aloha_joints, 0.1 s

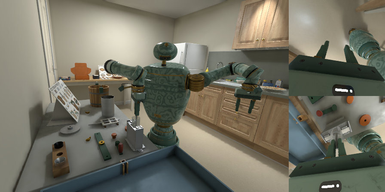R joints 119 7 -98 85 -107 103 -93, 502 22 953, 0 -1 -100, -68 -73 1, 9. L joints 81 145 -65 131 143 -104 27, 167 525 983, 0 1 -100, 9 -100 -1, 50. Torso joints 221. Base. Camera 1072 386 1232, -84 -47 -26, -50 86 5
[1.407, 2.522, -1.142, 2.284, 2.495, -1.811, 0.477, 0.45, 2.078, 0.116, -1.718, 1.482, -1.859, 1.803, -1.624, 0.08, 0.221, 0.000, 0.000, 0.000]

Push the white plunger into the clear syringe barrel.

[1.407, 2.522, -1.143, 2.284, 2.494, -1.811, 0.477, 0.45, 2.056, 0.117, -1.726, 1.490, -1.868, 1.783, -1.609, 0.05, 0.221, 0.000, 0.000, 0.000]
